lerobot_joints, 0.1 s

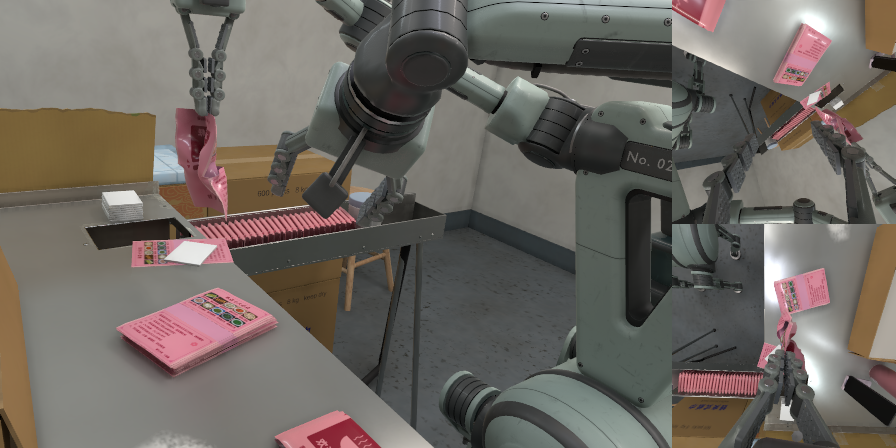R joints 121 42 -99 57 103 -113 -64, 620 -370 1018, 0 0 -100, 98 -18 0, 2. L joints 115 13 -114 61 -14 71 -98, 600 -111 966, -23 -71 -67, 80 -53 28, 79. Torso joints 234. Camera 891 308 1121, -56 -76 -34, -82 56 9
{"right_j1.pos": 120.7, "right_j2.pos": 42.1, "right_j3.pos": -98.7, "right_j4.pos": 56.8, "right_j5.pos": 102.8, "right_j6.pos": -112.5, "right_j7.pos": -64.4, "right_grip.pos": 1, "left_j1.pos": 115.5, "left_j2.pos": 13.1, "left_j3.pos": -114.0, "left_j4.pos": 60.9, "left_j5.pos": -13.8, "left_j6.pos": 71.1, "left_j7.pos": -97.6, "left_grip.pos": 68, "t1.pos": 234.0}

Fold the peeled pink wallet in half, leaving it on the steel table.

{"right_j1.pos": 120.8, "right_j2.pos": 42.3, "right_j3.pos": -98.6, "right_j4.pos": 57.0, "right_j5.pos": 102.9, "right_j6.pos": -112.5, "right_j7.pos": -64.3, "right_grip.pos": 0, "left_j1.pos": 113.6, "left_j2.pos": 14.0, "left_j3.pos": -114.0, "left_j4.pos": 64.6, "left_j5.pos": -10.1, "left_j6.pos": 63.2, "left_j7.pos": -94.1, "left_grip.pos": 64, "t1.pos": 234.5}
